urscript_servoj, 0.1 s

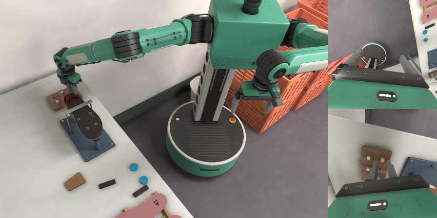R joints 112 43 109 86 68 58 -86, 197 -823 67, 0 0 -100, 55 84 0, 27. L joints 117 2 -93 72 -64 96 -109, 570 -97 386, 0 0 -100, 0 -100 0, 110. Torso joints 606. Base. Camera 1189 -475 1125, -64 8 -77, 3 100 7
servoj([1.9605, 0.7421, 1.9081, 1.5027, 1.1942, 1.0134, -1.5084]) # right
rq_move(192) # right
servoj([2.0399, 0.0400, -1.6205, 1.2592, -1.1149, 1.6838, -1.9069]) # left
rq_move(0) # left
set_torso([0.606])
set_base([0.000, 0.000, 0.0000])

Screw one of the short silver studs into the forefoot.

servoj([1.9551, 0.7468, 1.9177, 1.5015, 1.1977, 1.0062, -1.5082]) # right
set_base([0.000, 0.000, 0.0002])
